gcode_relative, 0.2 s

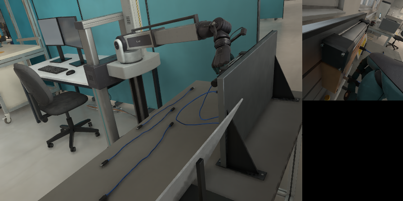R 921 -182 215, 36 7 -93, 17 -98 0, 0, tips 18 36 104, 19 58 104, 7 33 72, -8 30 65, -17 31 58. Base. Camera 1387 -1028 592, -69 59 -42, 69 70 -15

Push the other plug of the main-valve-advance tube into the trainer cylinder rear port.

G91 G1 X-0.5 Y-0.1 Z0.2
M100 (thumb) 0.8 2.0 -1.0
M100 (middle) 0.0 0.0 -0.9
M100 (ring) 0.0 -1.0 -0.2
